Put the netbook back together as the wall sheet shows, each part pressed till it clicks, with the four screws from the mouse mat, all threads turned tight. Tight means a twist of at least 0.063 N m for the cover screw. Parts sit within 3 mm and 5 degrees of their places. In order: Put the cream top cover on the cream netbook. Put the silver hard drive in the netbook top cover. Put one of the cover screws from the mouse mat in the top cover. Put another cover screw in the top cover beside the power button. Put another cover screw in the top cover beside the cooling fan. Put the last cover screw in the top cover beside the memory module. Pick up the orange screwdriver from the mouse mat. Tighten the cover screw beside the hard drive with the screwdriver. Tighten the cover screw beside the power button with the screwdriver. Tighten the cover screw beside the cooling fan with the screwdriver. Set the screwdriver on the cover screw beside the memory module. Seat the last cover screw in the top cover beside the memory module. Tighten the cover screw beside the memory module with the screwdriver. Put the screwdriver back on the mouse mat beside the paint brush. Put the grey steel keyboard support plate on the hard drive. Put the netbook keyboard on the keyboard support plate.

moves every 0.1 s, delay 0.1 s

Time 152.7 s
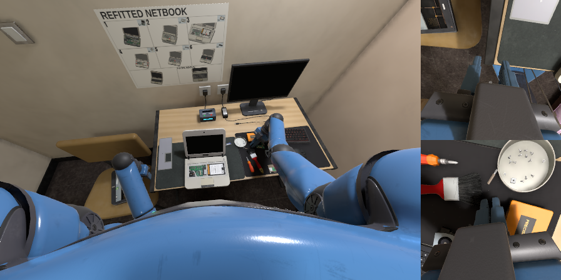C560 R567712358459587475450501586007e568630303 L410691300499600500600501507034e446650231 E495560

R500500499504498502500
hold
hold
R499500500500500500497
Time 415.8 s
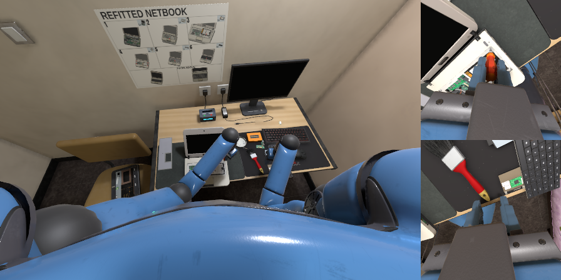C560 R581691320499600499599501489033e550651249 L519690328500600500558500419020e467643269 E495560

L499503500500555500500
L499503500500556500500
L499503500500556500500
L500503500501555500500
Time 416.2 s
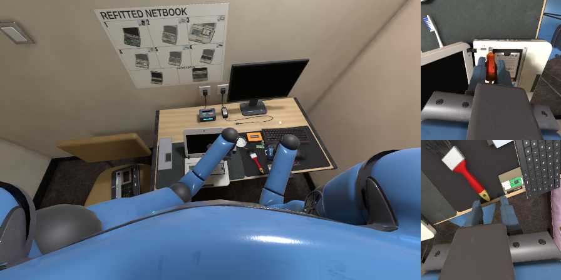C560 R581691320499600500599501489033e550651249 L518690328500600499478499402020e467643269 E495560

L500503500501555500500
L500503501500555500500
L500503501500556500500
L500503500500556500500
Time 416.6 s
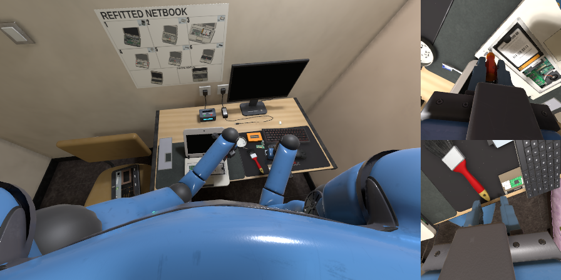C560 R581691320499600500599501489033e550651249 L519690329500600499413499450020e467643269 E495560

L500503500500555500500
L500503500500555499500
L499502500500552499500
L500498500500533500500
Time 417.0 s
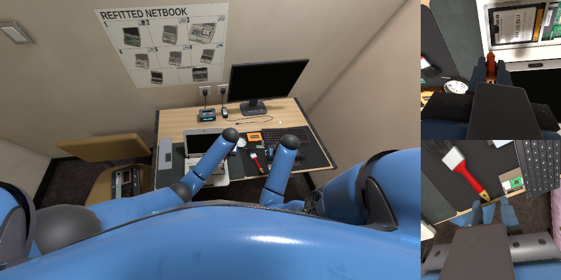C560 R581691320499600499599501489033e550651249 L518690328500600500405500530020e467643269 E495560

L500493500500508500500
L500493500500479500500
L500497500500456500500
L500499500500447500500
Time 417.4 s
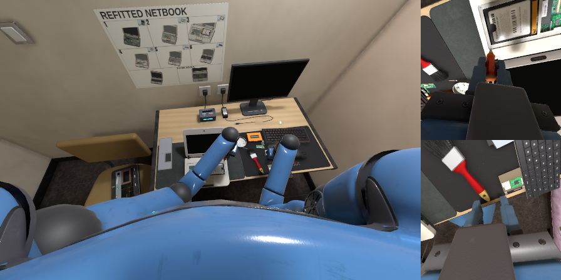C560 R581691320499600499599501489033e550651249 L518688328500600500403500525020e467643268 E495560

L500499500500446500500
L500499500501446500500
L500500500501445501500
L500500500500445500500
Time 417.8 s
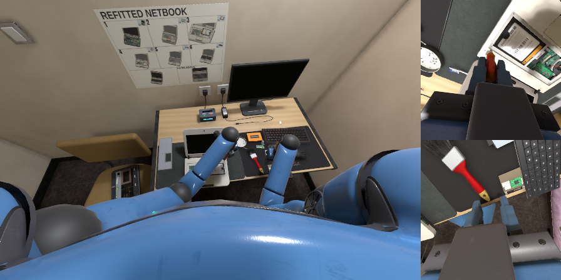C560 R581691320499600499599501489033e550651249 L518688328500600500416500446020e467643269 E495560

L500500500500446500500
L500500500500446500500
L500500500500445500500
L500500500500445500500
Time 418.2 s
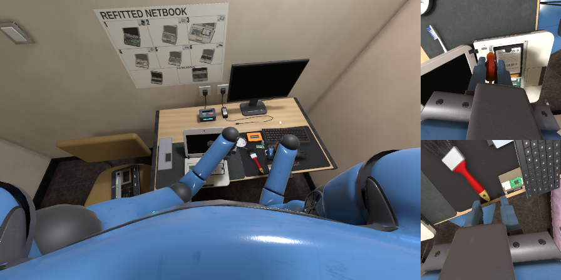C560 R581691320499600499599501489033e550651249 L518688328500600500484500401020e467642269 E495560

L500500499500446500500
L500499499500446500500
L500499500500445500500
L500500500500445500500
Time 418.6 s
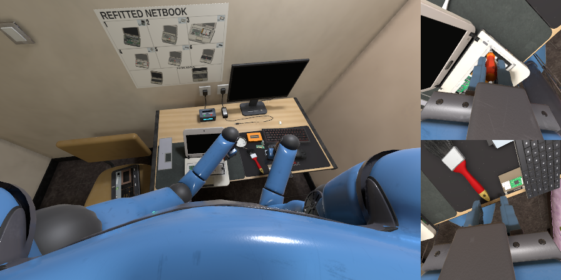C560 R581691320499600499599501489033e550651249 L518688328500600500563500422020e467643269 E495560

L500500500500446500500
L500500500500446500500
L500500500500445500500
L500500500501445500500
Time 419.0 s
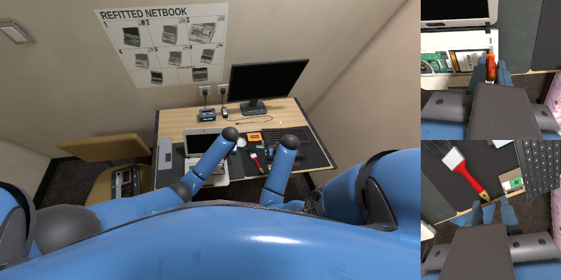C560 R581691320499600499599501489033e550651249 L518688328500600500600500494020e467642269 E495560

L500500500501445500500
L500499500500446500500
L499499500500446500500
L500500500500445500500
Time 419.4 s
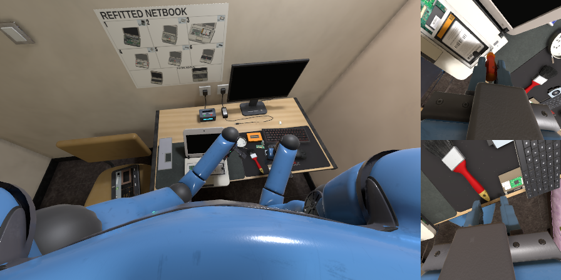C560 R581691320499600499599501489033e550651249 L518688328500600500571500570020e467643269 E495560

L500500499500445500500
L500500500500446500500
L500500500500446500500
L500499500500445500500
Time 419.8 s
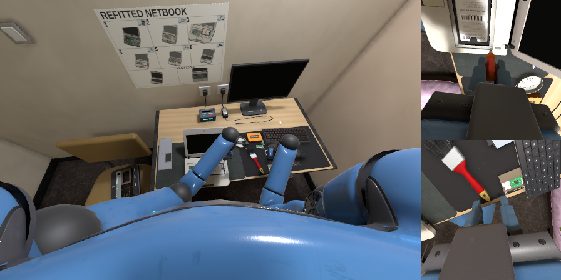C560 R581691320499600499599501489033e550651249 L518688328500600500496500600020e467643269 E495560

L500499500501449500500
L500500500501469501500
L500500499500489501500
hold
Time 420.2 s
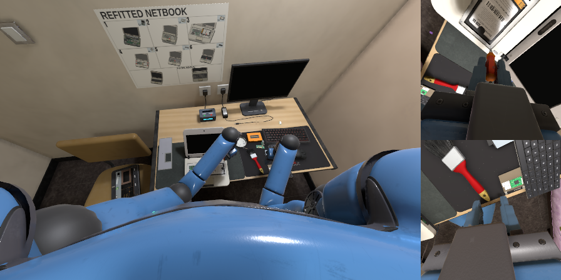C560 R581691320499600499599501489033e550651249 L518688328499600500441499580020e467643269 E495560

hold
L500502500
L500504500
L500504500
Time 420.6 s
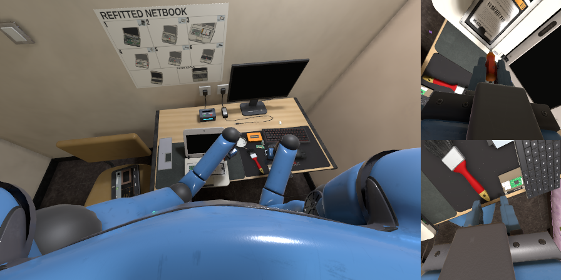C560 R581691320499600499599501489033e550651249 L518689328499600500440499580020e467642269 E495560

L500503500
L500502499
hold
hold
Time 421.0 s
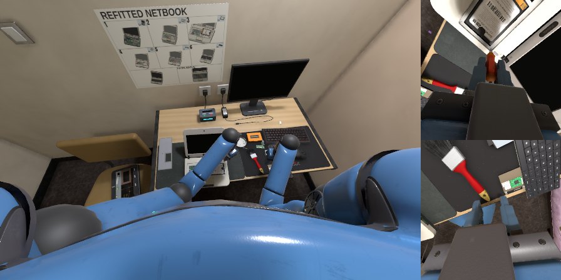C560 R581691320499600499599501489033e550651249 L519690328499600500440499580020e467643269 E495560

hold
L499499500
L499498499
hold
hold
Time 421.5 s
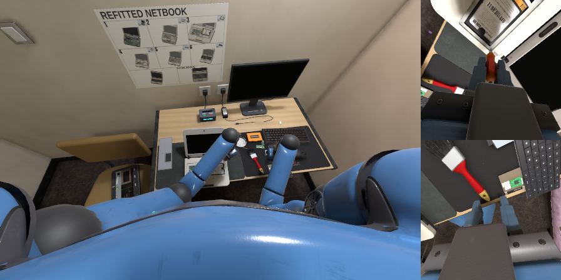C560 R581691320499600499599501489033e550651249 L518689328499600500440500580020e467643268 E495560

L500501500
L500502500
hold
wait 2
L500500500
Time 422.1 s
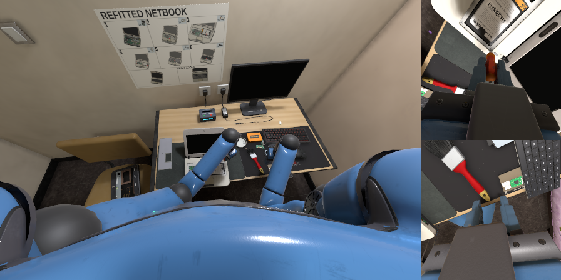C560 R581691320499600499599501489033e550651249 L518690328499600500440499580020e467643268 E495560

L500498500
hold
L501499500
L501501500
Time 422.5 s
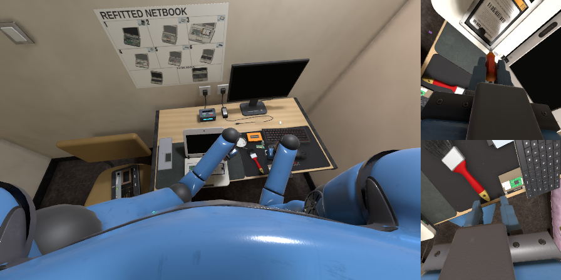C560 R581691320499600499599501489033e550651249 L518689328499600500440500580020e467643268 E495560

L500503500
hold
hold
L499500500
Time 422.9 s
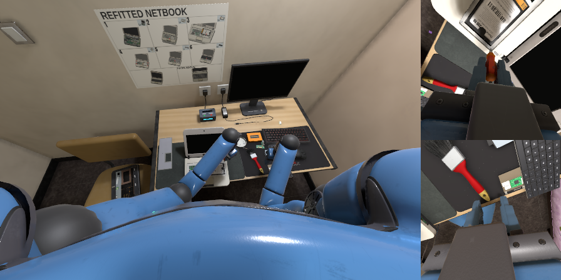C560 R581691320499600500599501489033e550651249 L519690328499600500440499580020e467643269 E495560

L499498500
hold
L500499500
L500501500
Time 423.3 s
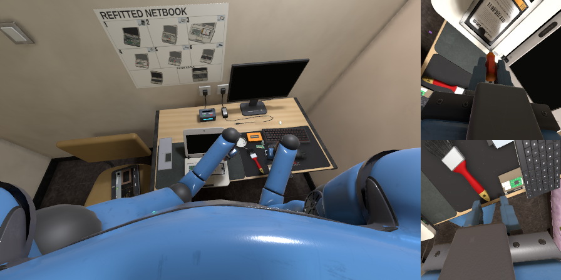C560 R581691320499600499599501489033e550651249 L518689328499600500440500580020e467643268 E495560

L500503500
hold
hold
L499503499
L499504499500504500500
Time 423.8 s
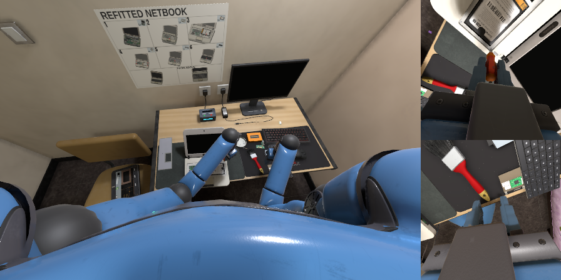C560 R581691320499600499599501489033e550651249 L518690328499600500440499580020e467643268 E495560

L499504499499523500500
L500504499499543500500
L499504499499553500500
L499504499499555500500
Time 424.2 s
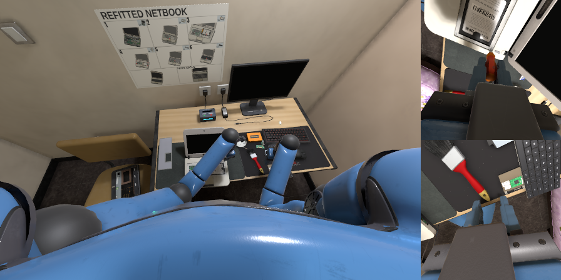C560 R581691320499600499599501489033e550651249 L518690328500600500480499598020e467643269 E495560

L499504499499556500500
L499504499499556500500
L499504499499555500500
L500504499499555500500
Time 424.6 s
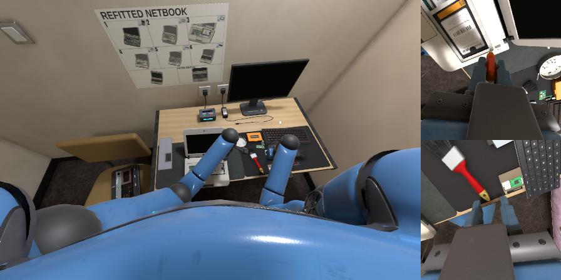C560 R581691320499600499599501489033e550651249 L518690328500600500560500580020e467643269 E495560

L500504499500555500500
L500504499500556500500
L499504499499556500500
L499504499499555500500
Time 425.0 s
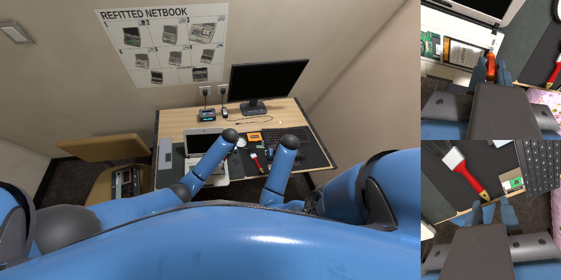C560 R581691320499600500599501489033e550651249 L518690328500600501600500509020e467643268 E495560

L500504499499555501500
L500504499499556501500
L499504499499556500500
L499504499499555500500
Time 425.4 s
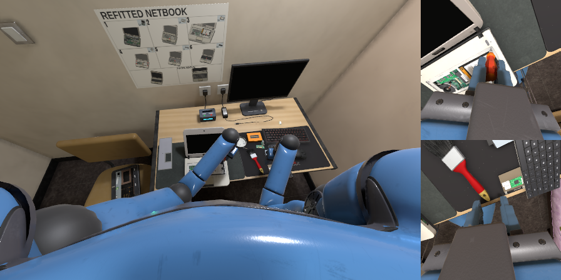C560 R581691320499600499599501489033e550651249 L518690328499600500574501432020e467643269 E495560

L499504499499555500500
L500504499499555500500
L500504499500556500500
L500504499500556500500
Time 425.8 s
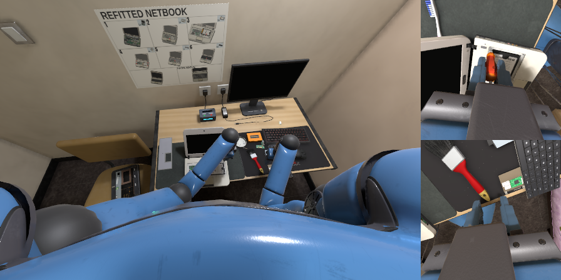C560 R581691320499600499599501489033e550651249 L518690328500600500500500400020e467643269 E495560

L499504499499555500500
L499504499499555500500
L500504499499555500500
L500504499499555500500
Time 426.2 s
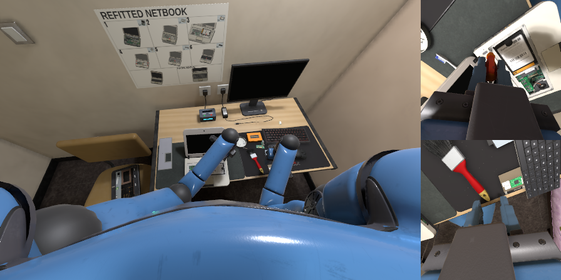C560 R581691320499600499599501489033e550651249 L518690328500600500425500433020e467643268 E495560

L500504499499556500500
L499504499499556500500
L499504499499556500500
L499503499499552500500
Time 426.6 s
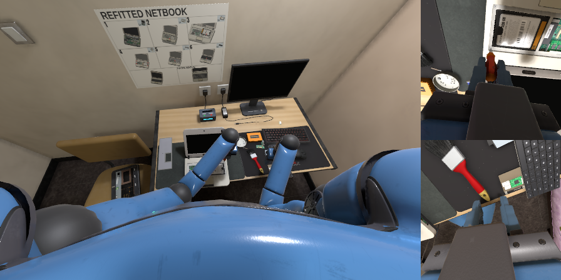C560 R581691320499600499599501489033e550651249 L518690328500600500401499511020e467643269 E495560

L499498498500532500500
L500493498500507500500
L500493499499479500500
L500497500500457500500
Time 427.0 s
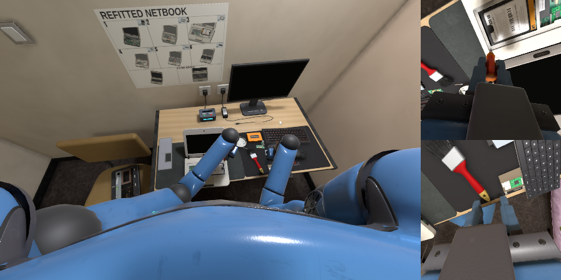C560 R581691320499600499599501489033e550651249 L518688328500600500409500541020e467643268 E495560

L500500500500448500500
L500500500500446500500
L500500501500445500500
L500500500500445500500
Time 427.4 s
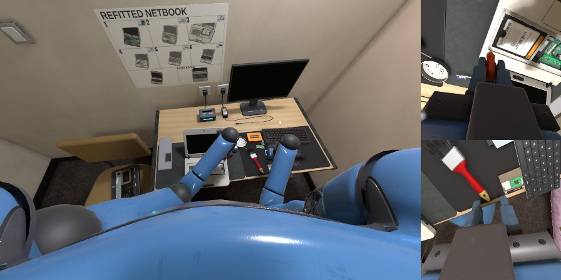C560 R581691320499600499599501489033e550651249 L518688328500600500407500464020e467643268 E495560

L500499500500446500500
L500499500500446501500
L500500500500445501500
L500500499501445500500
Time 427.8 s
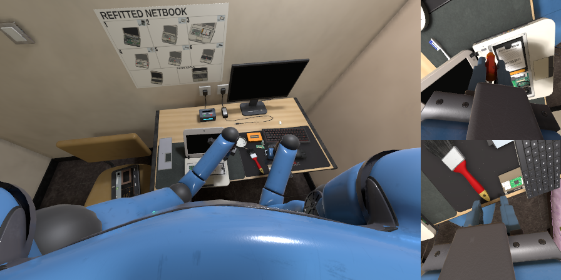C560 R581691320499600499599501489033e550651249 L518688328499600499464499407020e467643269 E495560

L500500500501446500500
L500500500500446500500
L500500500500445500500
L500500500500445500500
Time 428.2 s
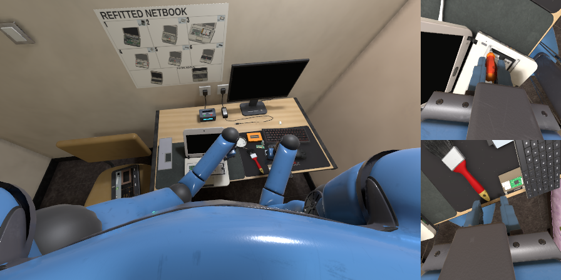C560 R581691320499600499599501489033e550651249 L518688328500600500545500411020e467643268 E495560

L500500500500445500500
L500499500500445500500
L500499500500446500500
L500500500500446500500
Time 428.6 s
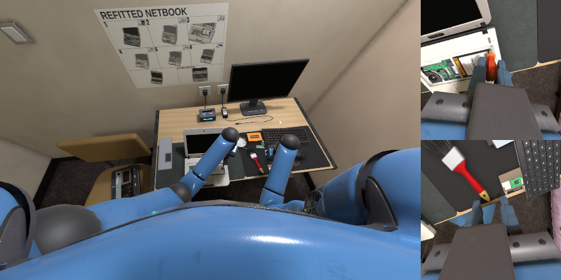C560 R581691320499600499599501489033e550651249 L518688328500600500597500474020e467643268 E495560

L500500500501445500500
L500500500501445500500
L500500499500446500500
L500500499500446500500
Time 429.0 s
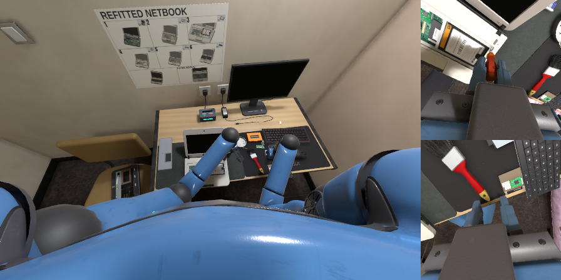C560 R581691320499600499599501489033e550651249 L518688328500600500584500554020e467643268 E495560

L500499500500445500500
L500499500500445500500
L500500500500445500500
L500500500501446500500
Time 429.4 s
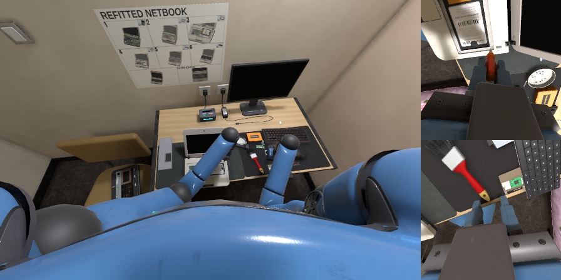C560 R581691320499600499599501489033e550651249 L518688328500600500516500599020e467643268 E495560

L500500500501446500500
L500500500500449500500
L500500500500468500500
hold
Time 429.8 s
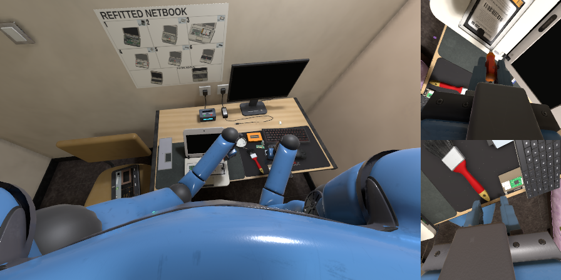C560 R581691320499600499599501489033e550651249 L518688328500600500443500582020e467643268 E495560

hold
L500499499500500500500
hold
L499500500
L499502500
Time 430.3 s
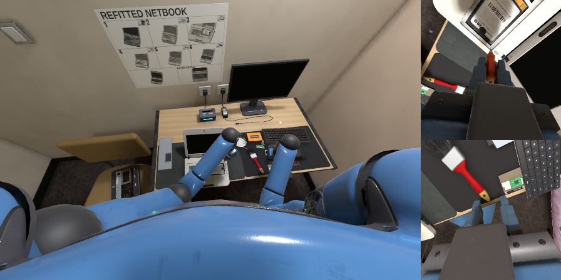C560 R581691320499600499599501489033e550651249 L518688328500600500440500580020e467643268 E495560

L500503501
L500504501
L500504500
hold
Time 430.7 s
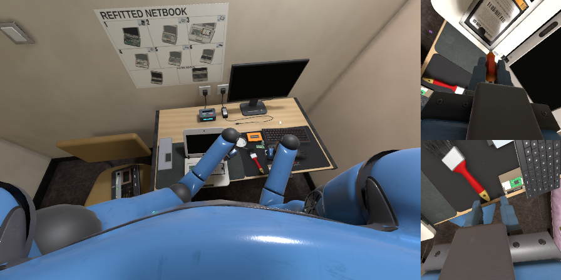C560 R581691320499600499599501489033e550651249 L518690328500600500440500580020e467643268 E495560

hold
L499502499
L500504499499503500500
L500504499499523501500
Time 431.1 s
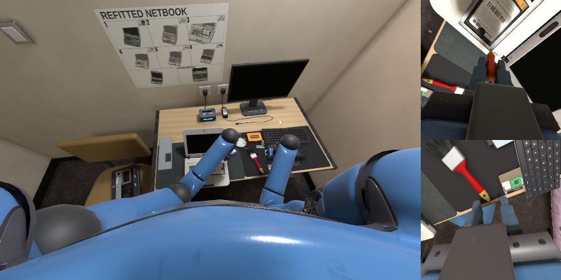C560 R581691320499600499599501489033e550651249 L518690328500600501440500580020e466643268 E495560

L500504499499544500500
L499504499499553500500
L499504499499555500500
L499504499499556500500
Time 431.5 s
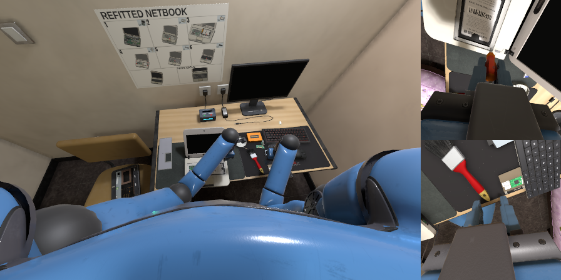C560 R581691320499600499599501489033e550651249 L518690328500600500490500600020e467643269 E495560

L499504499499556500500
L499504499499555500500
L499504499500555500500
L499504499500556500500
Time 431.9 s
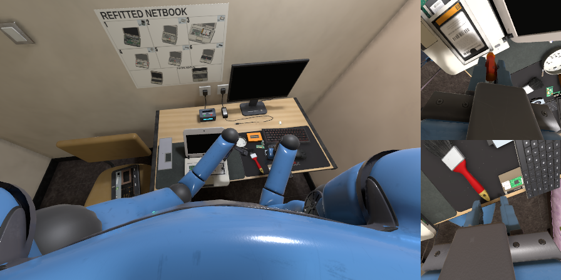C560 R581691320499600499599501489033e550651249 L518690328500600500567500574020e467643269 E495560

L500504499499556501500
L500504499499555501500
L499504499499555500500
L499504499499556500500
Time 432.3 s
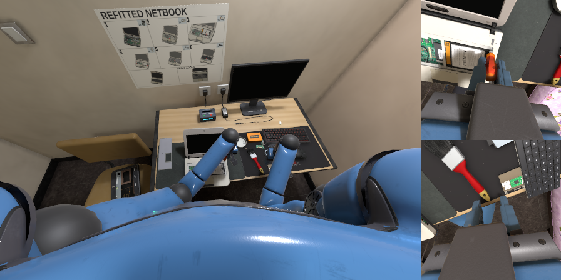C560 R581691320499600499599501489033e550651249 L519690328500600500600500500020e467643269 E495560

L499504499499556500500
L499504499500555500500
L499504499500555500500
L500504499499556501500
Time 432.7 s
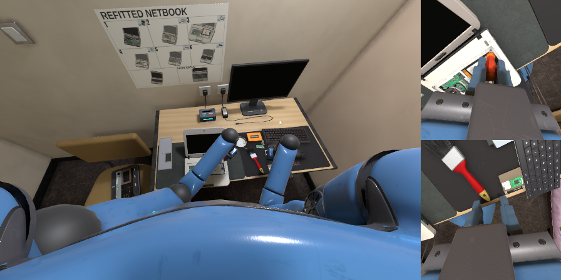C560 R581691320499600499599501489033e550651249 L518690328500600500567500425020e466643268 E495560

L500504499499556501500
L499504499499555500500
L499504499499555500500
L499504499500556500500
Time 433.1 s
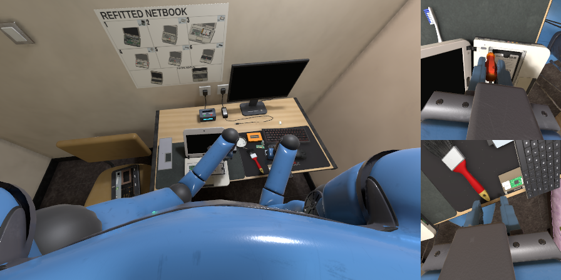C560 R581691320499600499599501489033e550651249 L518690328500600500489500401020e467643268 E495560

L499504499500556500500
L500504499499555500500
L500503499499555500500
L500503499499556500500
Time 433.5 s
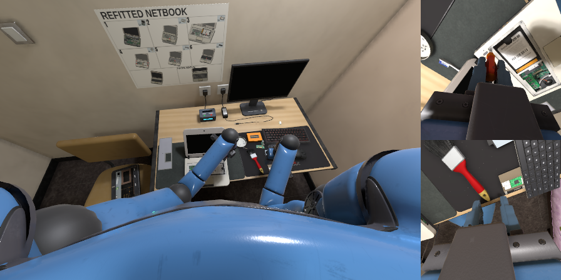C560 R581691320499600500599501489033e550651249 L518690328500600500419500441020e467643269 E495560

L499503499500556500500
L499503499500555500500
L500503499499551500500
L500498499499533500500
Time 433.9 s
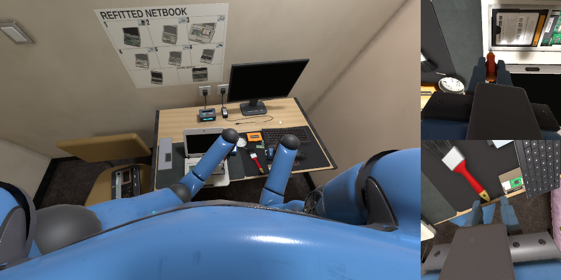C560 R581691320499600499599501489033e550651249 L518690328500600501402500521020e466643268 E495560

L499493499499508500500
L500493500500479500500
L500496500500456500500
L500499500500447500500
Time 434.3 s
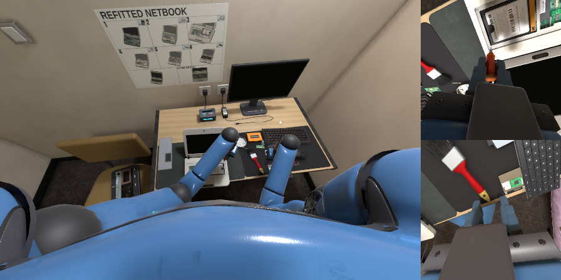C560 R581691320499600499599501489033e550651249 L518688328500600500406500534020e467643268 E495560

L500500500500446500500
L500500500500446501500
L500500500500446501500
L500500500501445500500
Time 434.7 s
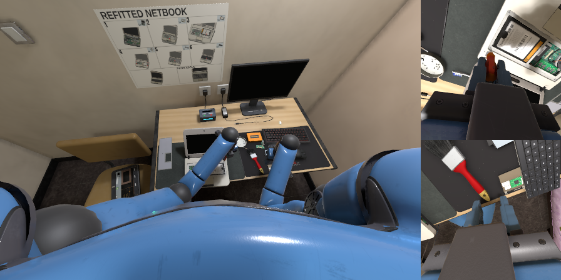C560 R581691320499600499599501489033e550651249 L518688328500600500411499455020e467643269 E495560

L500500500501445500500
L500500500500446500500
L500500500500446500500
L500499500500445500500
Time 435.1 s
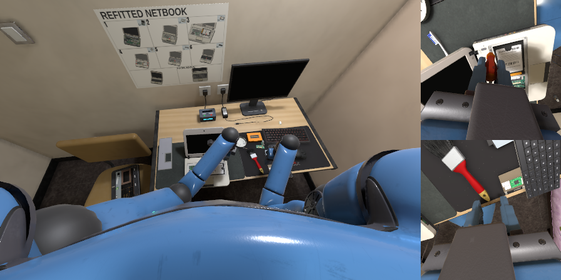C560 R581691320499600499599501489033e550651249 L518688328500600500474500403020e467643268 E495560

L500499500500445500500
L500500500500446500500
L500500499500446500500
L500500499500445500500
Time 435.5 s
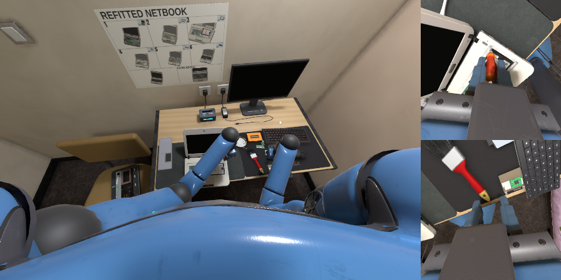C560 R581691320499600499599501489033e550651249 L518688328500600500554500416020e467643268 E495560

L500500500500445500500
L500500500500446500500
L500499500500445500500
L500499500500445500500
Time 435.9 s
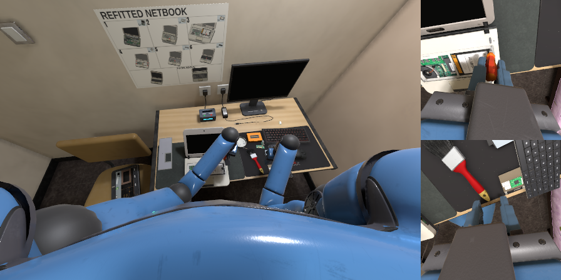C560 R581691320499600499599501489033e550651249 L518688328500600500599500484020e467643268 E495560

L500500500501446500500
L500500500501446500500
L500500500500445500500
L500500500500445500500
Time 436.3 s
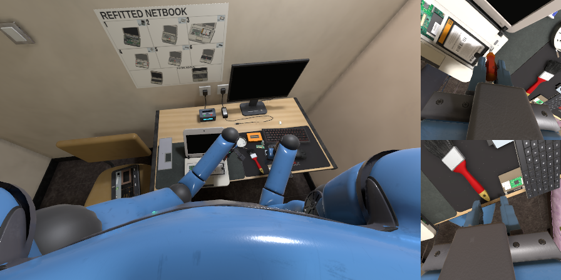C560 R581691320499600499599501489033e550651249 L518688328500600500578500562020e467643268 E495560

L500500500500445500500
L500500499500446500500
L500500500500446500500
L500499500500445500500
